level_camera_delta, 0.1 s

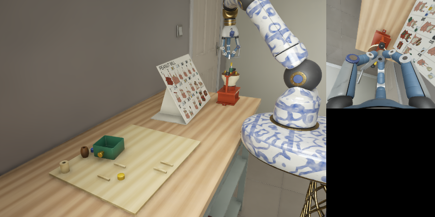R 349 189 1298, 7 100 2, -79 4 61, 15, tips 0 -17 146, 14 5 146, -13 9 146. Base. Camera 475, -1 35 94, 100 2 0

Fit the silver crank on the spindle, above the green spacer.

R523498544502500499485t499519489i479486485m523485482 B500500500
